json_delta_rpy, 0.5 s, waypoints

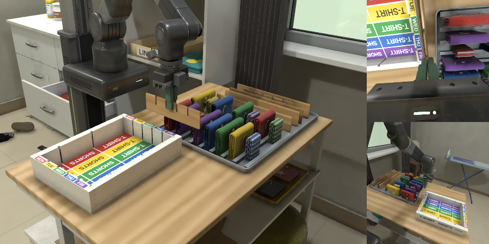R 587 -176 155, 0 1 -100, -4 100 1, 3. Base. Camera 1324 -944 638, -59 66 -45, 74 67 1

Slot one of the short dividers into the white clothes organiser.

{"arm": {"position": {"x": -37.4, "y": -191.2, "z": -0.5}, "rotation": {"roll": -0.4, "pitch": 0.2, "yaw": 0.8}, "grip": 0.00}, "base": {"forward": 0.0, "left": -0.1, "turn_left": 0.0}}
